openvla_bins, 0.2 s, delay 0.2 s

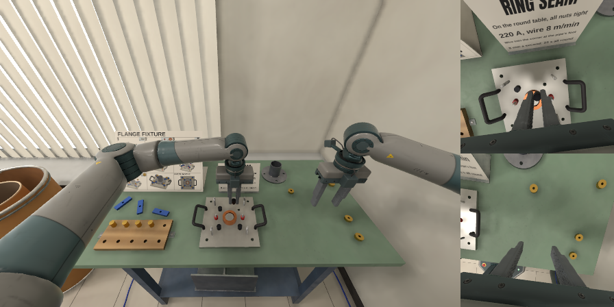R 337 172 547, 0 81 58, 100 0 0, 66. L 14 191 627, -1 82 58, 100 0 1, 16. Base. Head 0 35. Camera 757, 0 -81 -58

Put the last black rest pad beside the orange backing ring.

128 128 128 128 128 128 131 128 133 132 128 128 128 0 128 128 128 128 128
